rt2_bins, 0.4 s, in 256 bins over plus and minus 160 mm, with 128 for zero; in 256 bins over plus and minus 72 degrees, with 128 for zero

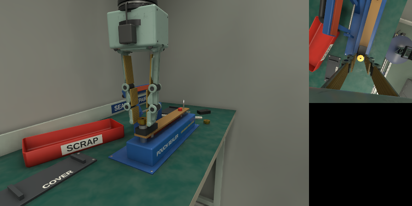R 650 91 130, 0 0 -100, -99 -14 0, 36. Camera 404 424 257, 52 -82 -23, -85 -53 -3

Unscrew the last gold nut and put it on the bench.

0 128 128 128 128 128 65 203
